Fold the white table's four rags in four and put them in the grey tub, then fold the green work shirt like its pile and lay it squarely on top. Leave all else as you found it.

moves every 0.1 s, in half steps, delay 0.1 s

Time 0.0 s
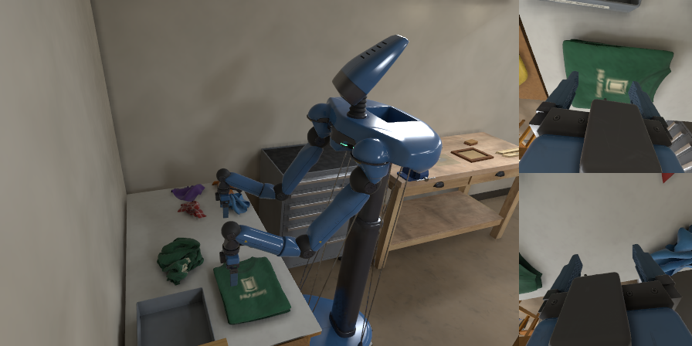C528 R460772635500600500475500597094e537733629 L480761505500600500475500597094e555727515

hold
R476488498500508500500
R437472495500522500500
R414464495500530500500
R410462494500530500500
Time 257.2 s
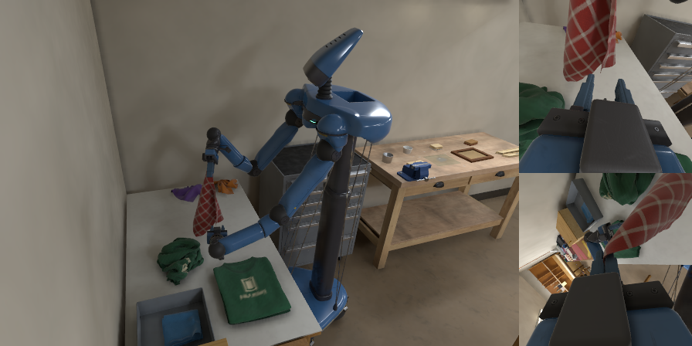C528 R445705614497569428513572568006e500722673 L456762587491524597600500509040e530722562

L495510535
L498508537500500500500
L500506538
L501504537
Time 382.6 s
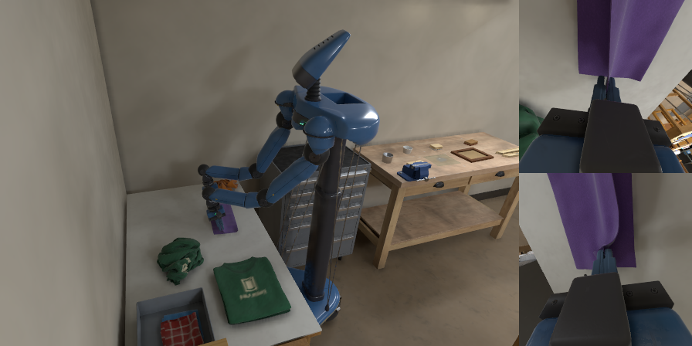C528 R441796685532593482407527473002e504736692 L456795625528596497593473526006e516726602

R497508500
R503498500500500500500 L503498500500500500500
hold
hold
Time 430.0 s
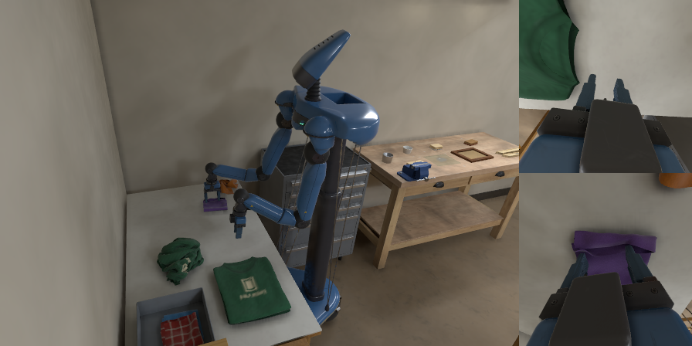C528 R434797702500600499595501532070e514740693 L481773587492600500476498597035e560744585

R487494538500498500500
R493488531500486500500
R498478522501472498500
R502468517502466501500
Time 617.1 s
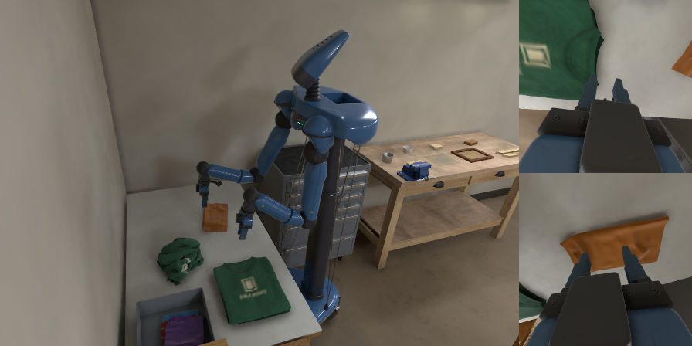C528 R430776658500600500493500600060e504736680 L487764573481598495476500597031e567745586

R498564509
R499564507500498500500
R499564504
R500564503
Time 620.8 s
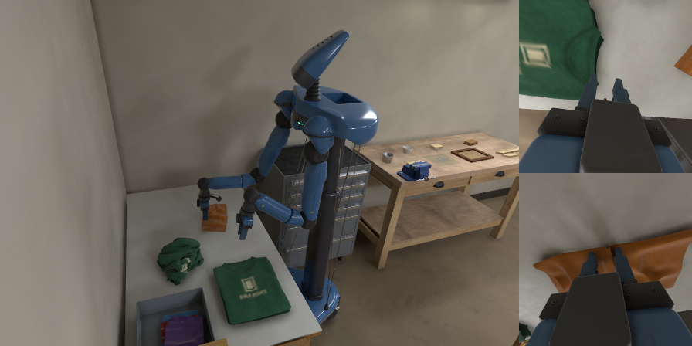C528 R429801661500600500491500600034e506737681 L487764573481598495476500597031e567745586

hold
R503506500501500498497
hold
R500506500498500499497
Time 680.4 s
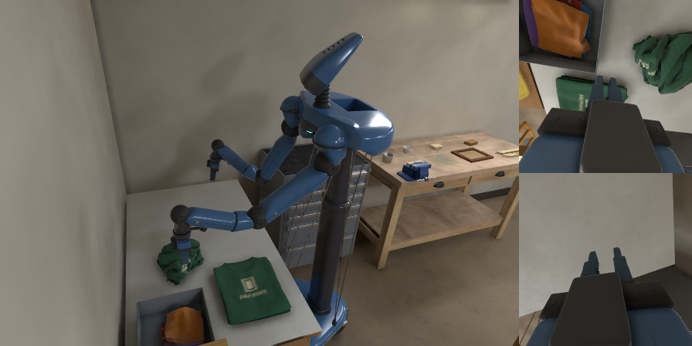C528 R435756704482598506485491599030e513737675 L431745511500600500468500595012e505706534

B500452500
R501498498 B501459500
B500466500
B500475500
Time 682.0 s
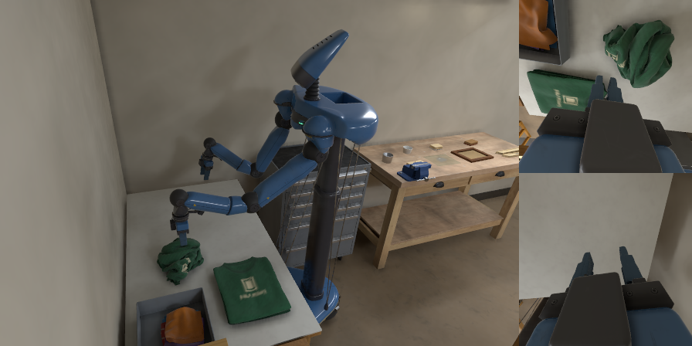C528 R422757704481598503449488585050e504736696 L425745536500600500468500595012e498706562

R484504425501466498500
R486504425502466501500
R486502425501468498500
R488502423502468494500
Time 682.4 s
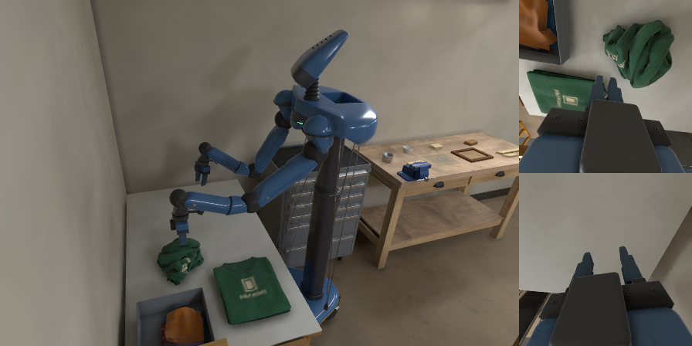C528 R419758687483599500429488570050e501735690 L425745536500600500468500595012e498706562

R489504422502468494500
R489506422502468494500
R490506423502466491500
R492506421503466490500
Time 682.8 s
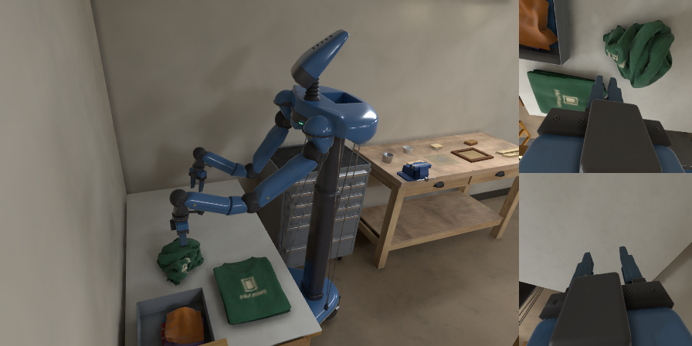C528 R416759670488599498414491550050e496732684 L425745536500600500468500595012e498706562

R493506422503468490500
R495508421503468487500
R493510420503466490500
R491510418502466494500
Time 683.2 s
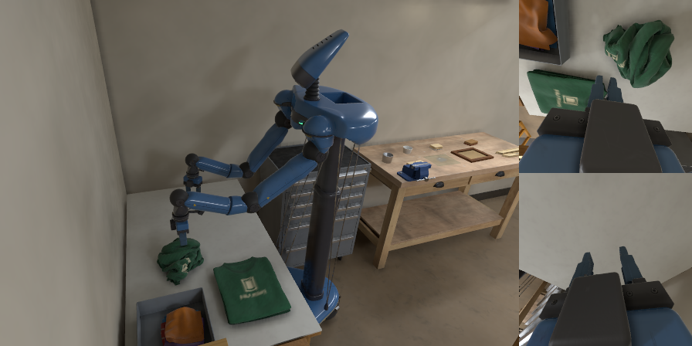C528 R414761652498600500403498526050e489727676 L425745536500600500468500595012e498706562

R493512420500466497500
R494514418500466500500
R493514417499468502500
R493514417499468502500
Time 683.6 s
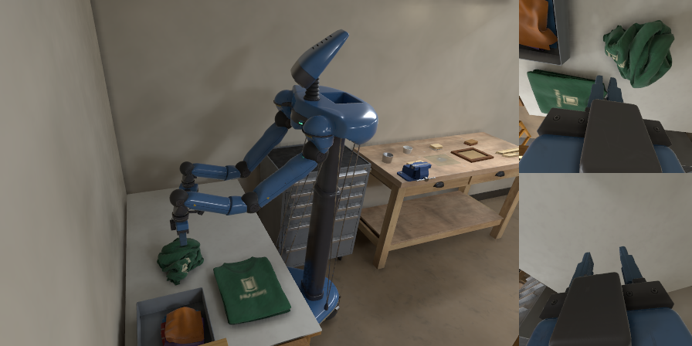C528 R413764634500600501400500500050e485721667 L425745536500600500468500595012e498706562

R494514415499466502500
R495514421499468502500
R498508452499482502500
hold
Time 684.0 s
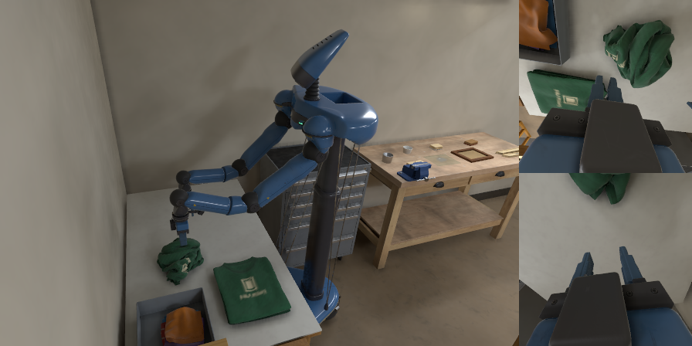C528 R411768616500600500403500476050e481713657 L425745536500600500468500595012e498706562

hold
hold
hold
R500500500
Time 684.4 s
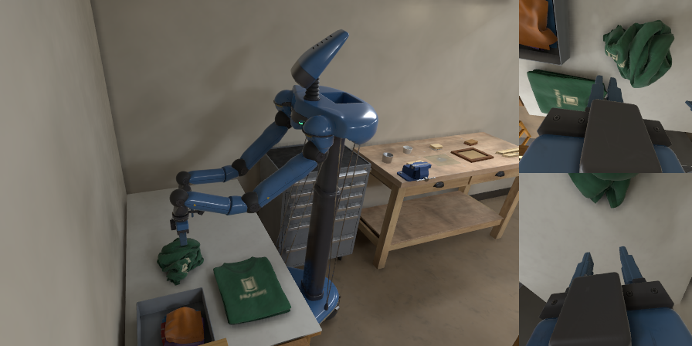C528 R412768616499600500403499476050e481712656 L425745536500600500468500595012e498706562

R496498492497500500506 L510498513498500506533
R492496481492500501500 L525496539496502515500
R490494474486500501500 L537494559494504521500
R490492471485500503500 L544492569493504525500
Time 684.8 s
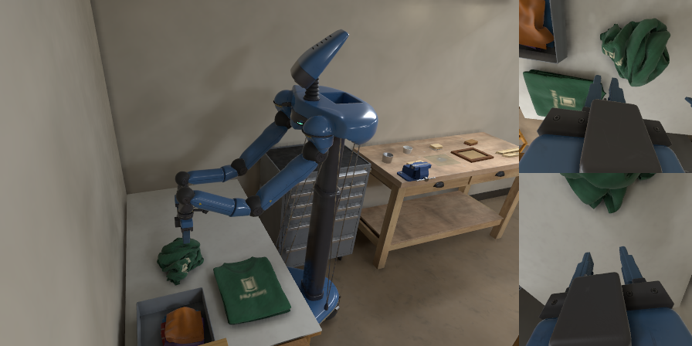C528 R410767613499600496403498476050e480711656 L428745542492600498469500595025e502713565

R490492471485500503500 L544492569493504525500
R488492470485500503500 L543492568494504523500
R485492467485500503500 L543492568495504522500
R485492467485498503500 L544494566496504520500
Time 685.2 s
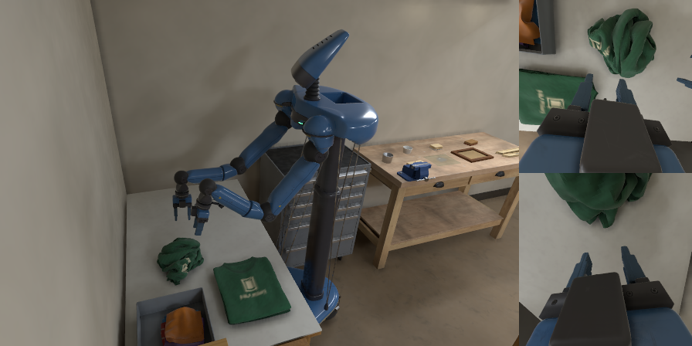C528 R408766606497599484403493476056e479709655 L438743557474596493472499596045e517728574

R487492469485500503500 L546494568499504514500
R488492470484500500500 L547492569498504509500
R490494477486500501500 L539494557
R496496489 L520498529
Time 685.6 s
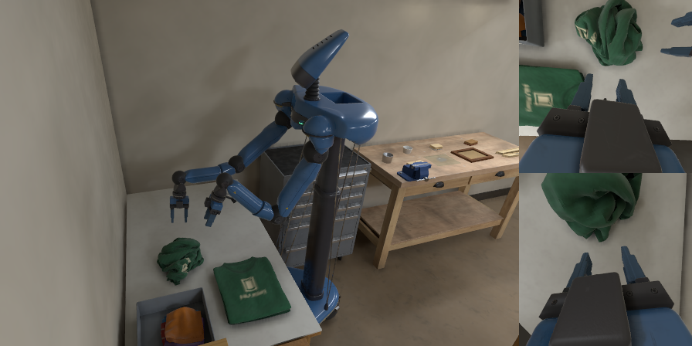C528 R405764599496596473403490477056e477707655 L448741571464593492475499597045e530736582

R500500497
hold
hold
hold
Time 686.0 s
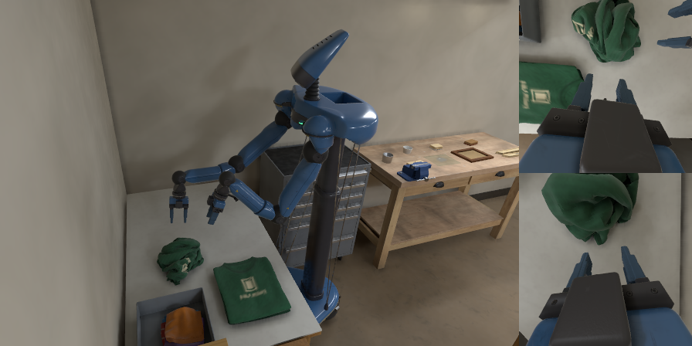C528 R404764598496596471403489477056e477707655 L449741573464593492475499597045e532737583

hold
L500498503
hold
hold
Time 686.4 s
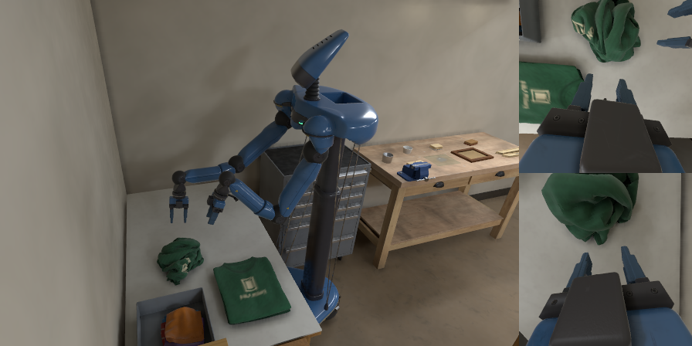C528 R404764599495596471403488477056e477707655 L449741574464593492475499597045e532737583

hold
R500502500 L500502500
R500512500e500512500 L502512501e502514501
R502526501e500528500 L502526501e500530500
R502540501e500538500 L500540500e503540500
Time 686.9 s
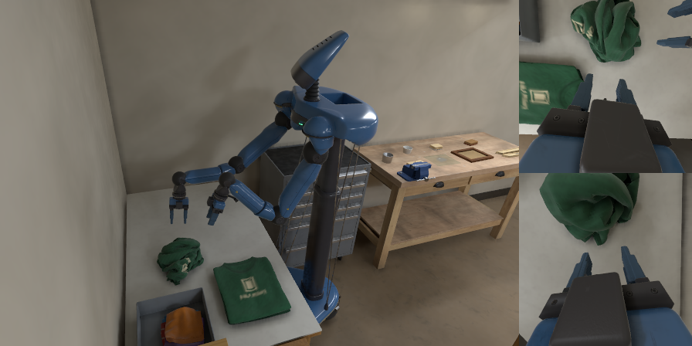C528 R404766599495596471403488477056e477707655 L449744574464593492475499597045e532738584

R498548499e498538499 L498550499e507542501
R498548499e498538499 L500548500e507542501
R500542500e500540500 L500540500e503540500
R502536501e500540500 L502536501e500540500
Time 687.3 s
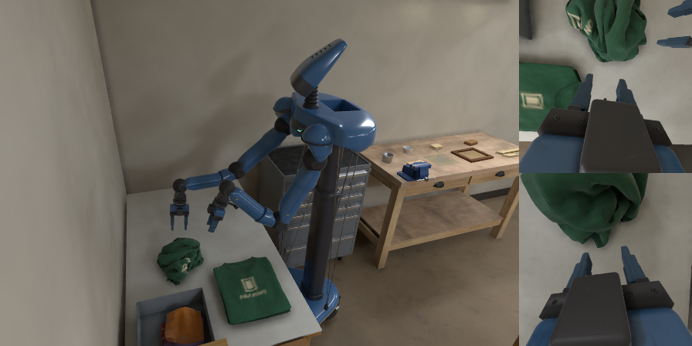C528 R404777598495596471403489477056e477716655 L449754574464593492475499597045e533747584

R502536501e500540500 L502536501e500540500
R502538501e500540500 L500536500e500540500
R500538500e500540500 L500536500e498540499
R500538500e500540500 L500540500e500540500
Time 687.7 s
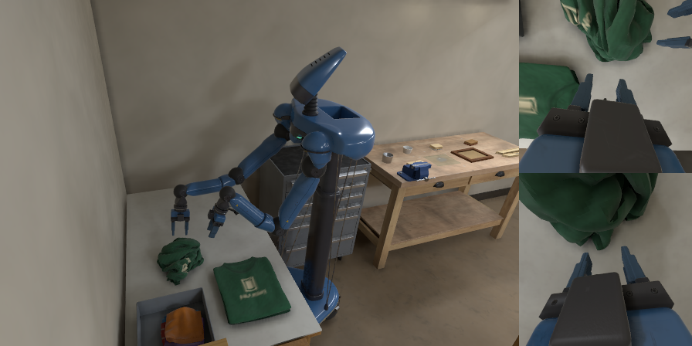C528 R404785599495596471403488477056e477725655 L449762574464593492475499597045e533756584

R500536500e500538500 L500536500e500540500
R500524500e500538500 L500524500e493536499
R500508500e500522500 L500508500e493520499
hold
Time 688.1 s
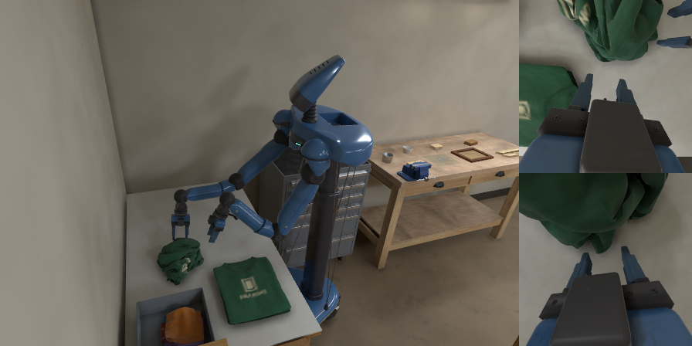C528 R404792599496596471403489477056e477733655 L449769574464593492475499597045e532764584

hold
hold
hold
R503516497
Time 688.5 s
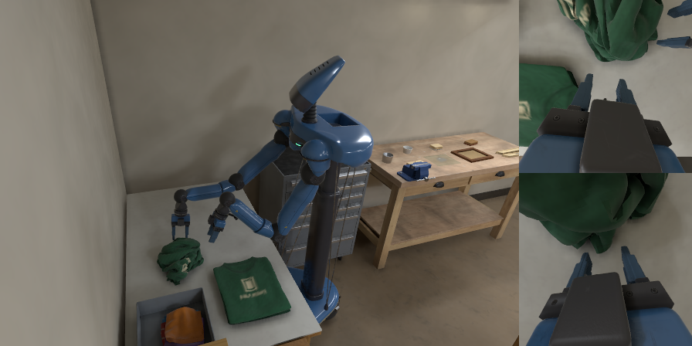C528 R404792599495596471403488477056e477734655 L449769574464593492475499597045e532765583

R504530495
R505534494
R503530493
R502518494502500501500
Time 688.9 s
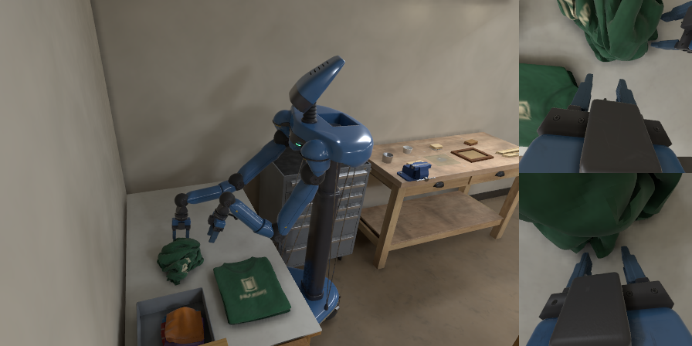C528 R405798597496596471403489477056e477734654 L449769574464593492475499597045e532765583

R501506498
R500500500
hold
R500498500500500500494
hold
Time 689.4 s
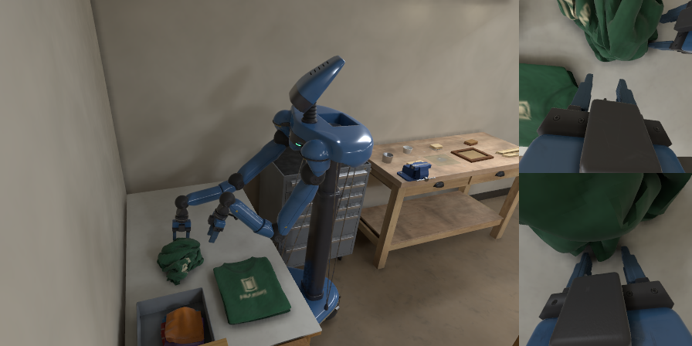C528 R405799597495596472403488477056e477733653 L449769574464593492475499597045e532765583

hold
hold
hold
R500500500500500500494
hold
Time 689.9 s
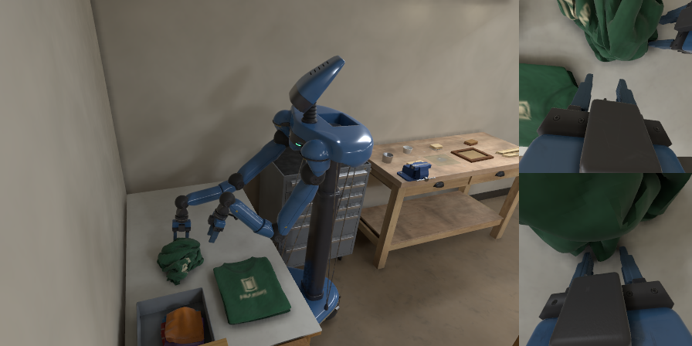C528 R405799597495596472403488477044e477733653 L449769574464593492475499597045e532765583

R500500500500500500494
hold
R502498501500500500494
hold
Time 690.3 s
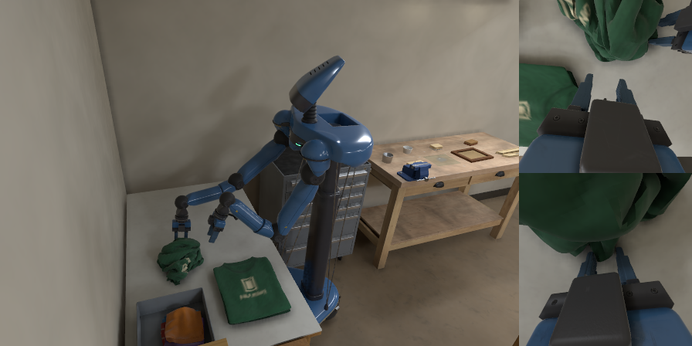C528 R405799597495596472403488477032e476733653 L449769574464593492475499597045e532765583

R500500500500500500494
hold
R500500500500500500494
hold
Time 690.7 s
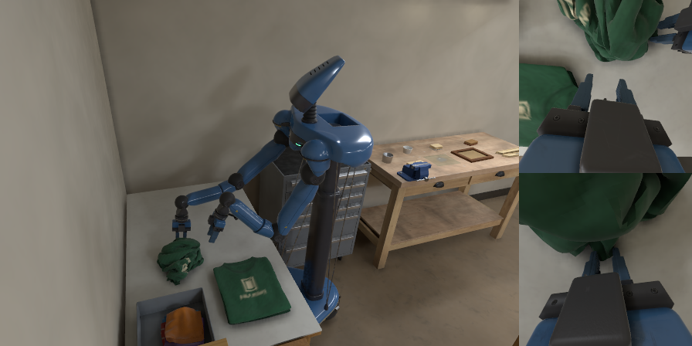C528 R405799597495596472403488477020e476733653 L449769574464593492475499597045e532765583

R502498501500500500494
hold
R500500500500500500495
hold
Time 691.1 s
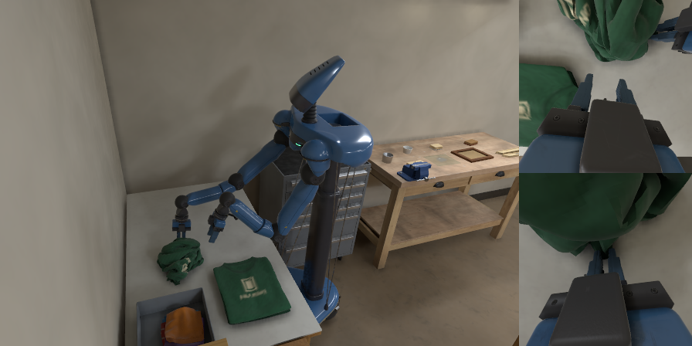C528 R405799597495596472403489477009e477733653 L449769574464593492475499597045e532765583

R501498498499500502497
hold
R502502501500500500497
hold
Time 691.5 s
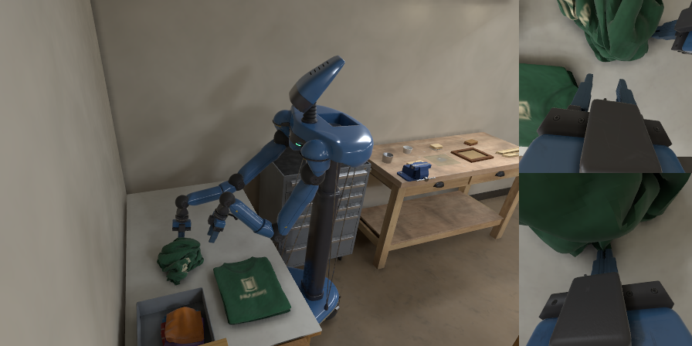C528 R405799597495596472403488477003e477734654 L449769574464593492475499597045e532765583

R500500500
R500500500500500500504
hold
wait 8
R496480517
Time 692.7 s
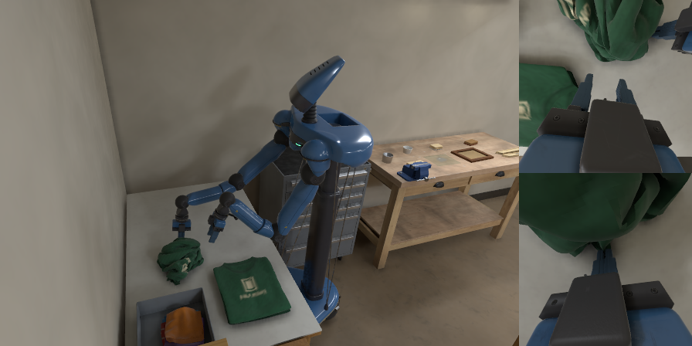C528 R405799597495596471403488477003e477734654 L449769574464593492475499597045e532765583

R494462536
R495462545501500498500
R495470547
R495476550501500498500
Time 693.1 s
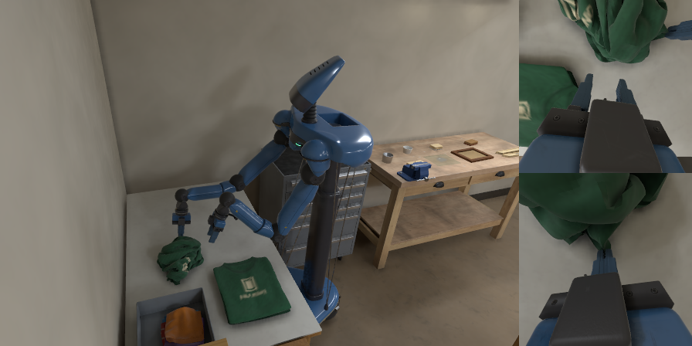C528 R404793605495596472403488477003e478737657 L449769574464593492475499597045e532765583

R494478552503500500500
R496480553504500498500
R497480554504500498500
R500484557504500501500
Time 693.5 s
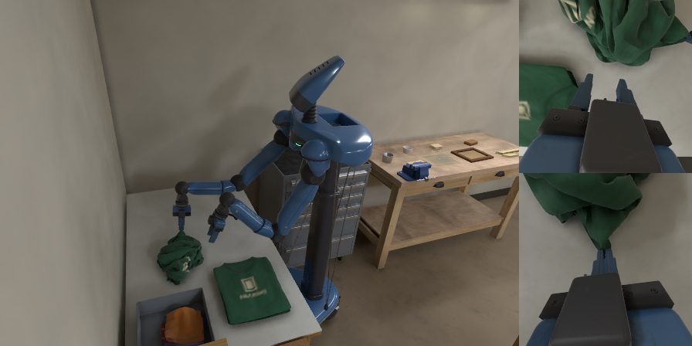C528 R403788616496596474403489477003e478740663 L449769574464593492475499597045e532765583

R501486560504500501500
R499488561
R501490562504500498500
R503494567
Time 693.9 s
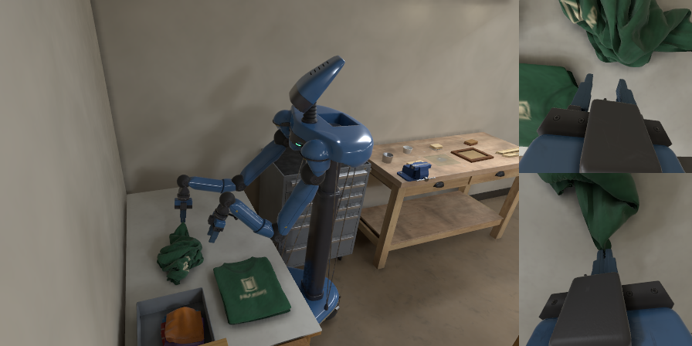C528 R403785630495597476403490477003e479744669 L449769574464593492475499597045e532765583

R502496564503500500500
R503498538503500500500
R500498513
hold
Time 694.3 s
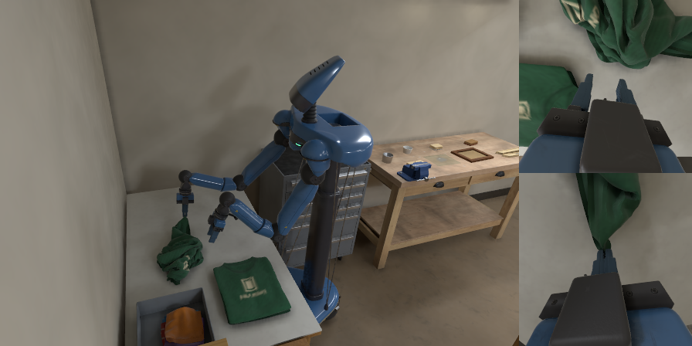C528 R403784640496597478403490477003e480747674 L449769574464593492475499597045e532765583

hold
hold
hold
L502500501
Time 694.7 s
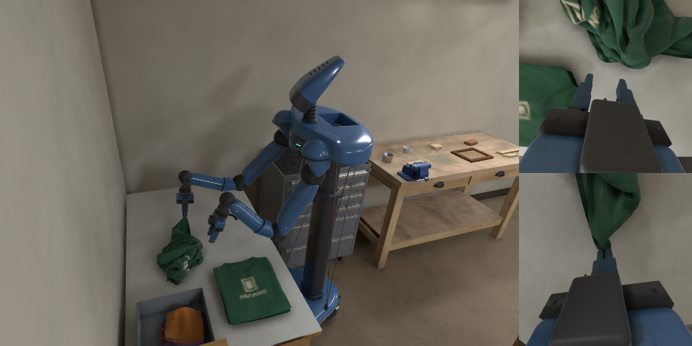C528 R403784640496598479403491477003e480747674 L449769574464593492475499597045e532765583

hold
hold
L480500512498512499515
L461500523494526498500
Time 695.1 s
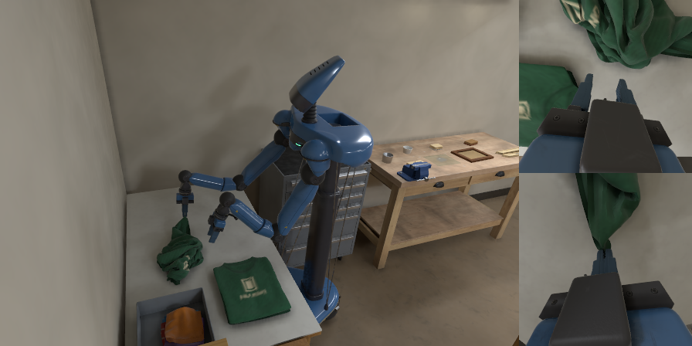C528 R403784640496598478403491477003e480747674 L449769574464593492476499597045e532765584

L455500528493530497500
L455500528494528495500
L457500527493528492500
L461502525493528489500
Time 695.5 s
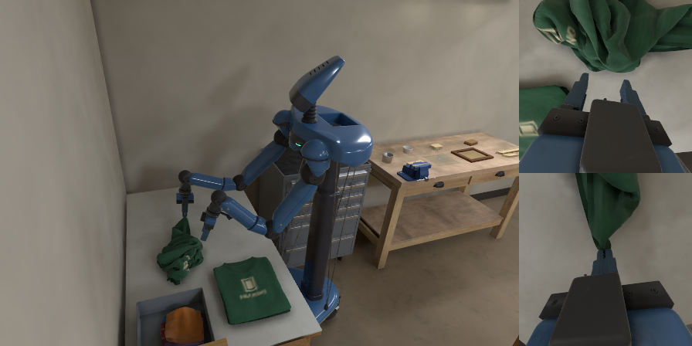C528 R403784640496598478403491477003e480747674 L438769580467594495498504600060e524761585

L464502525493528487500
L464502525494528485500
L465506528494528482500
L467508528496530479500
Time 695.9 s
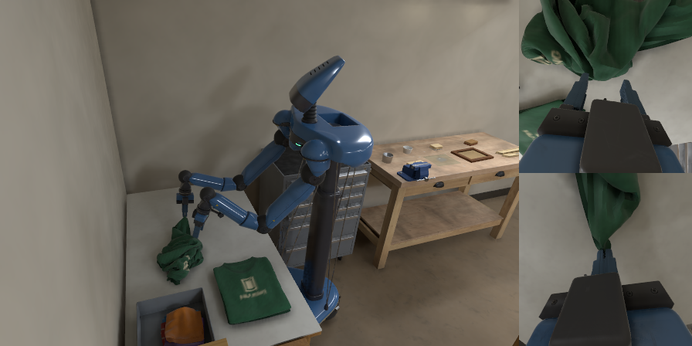C528 R403784640496598479403491477003e480747674 L430770586476597497521508597060e514755587

L469512526499530479500
L470520525501530480500
L470526525500530484500
L469530526499530489500
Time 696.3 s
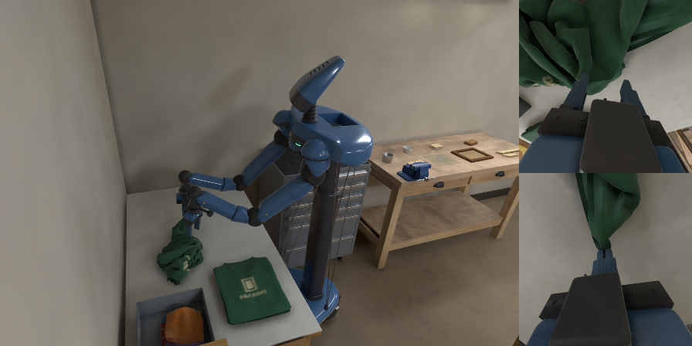C528 R403784640496598478403491477003e480747674 L423774591492600499544504590060e503745589

L470534525500530490500
L474534523502528491500
L483520515501518496500
hold
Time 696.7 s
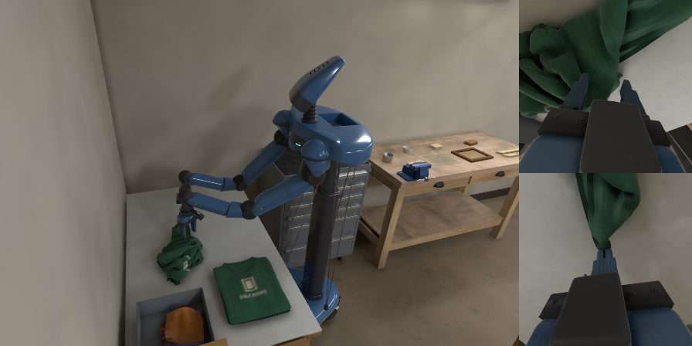C528 R403784640496598478403491477003e480747674 L417782596500600500562500578060e496737591

hold
hold
hold
L510472485499492507500
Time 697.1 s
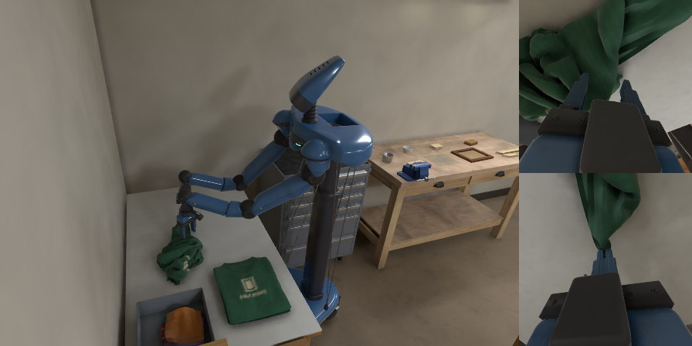C528 R403784640496598478403491477003e480747674 L416782597500600500563500578060e495736591

L520446470499484514500
L526438465498482519500
L529442464497482523500
L530450463498482524500
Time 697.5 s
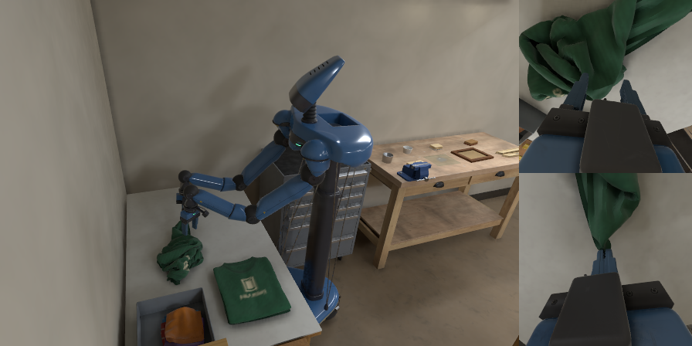C528 R403784640496598478403491477003e480746674 L420771591488599498554508584060e500742589

L530462463500482523500
L532478464501484521500
L536492465506488518500
L540498466510492513500
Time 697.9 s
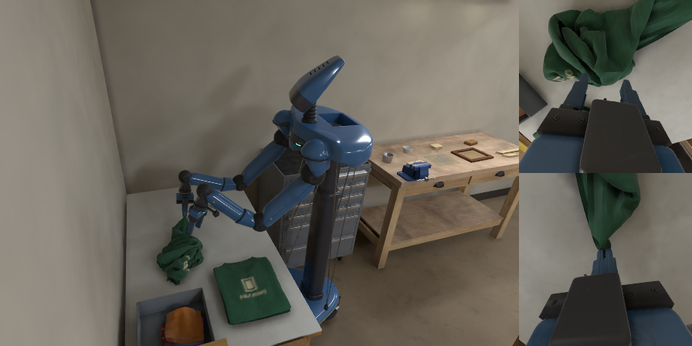C528 R403784640496598478403491477003e480746674 L428764583471596497541516590060e510751586

L543498466511494509500
L546498468511496512500
L549500468511496514500
L551500469513494513500
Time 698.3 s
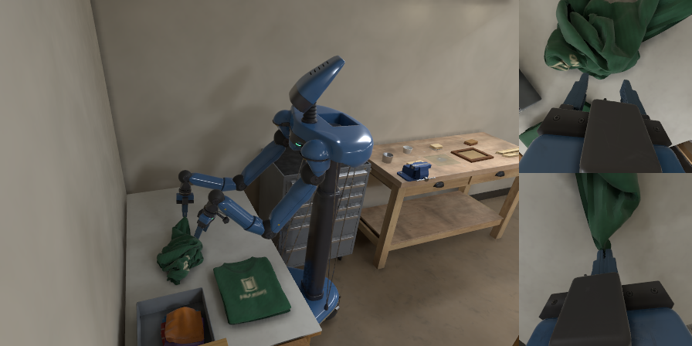C528 R403784640496598478403491477003e480746674 L437764575462592503536511593060e520758581

L554498469512494510500
L556498468513494513500
L556498468512494517500
L559498468512494517500
